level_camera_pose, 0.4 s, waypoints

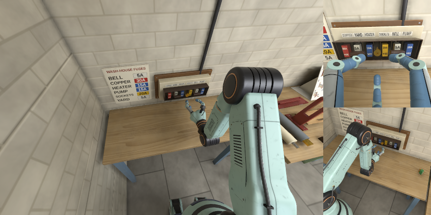R 194 544 520, -19 0 98, 84 52 16, 60, tips 0 -38 147, 33 19 146, -33 19 147. Base. Head -3 48. Camera 1535, 0 75 67, 100 0 0
R548636380481500598584552516060t500500500i500500500m500500500 B500500500 E500500

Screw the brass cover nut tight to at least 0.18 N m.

R550636372481500598584552516060
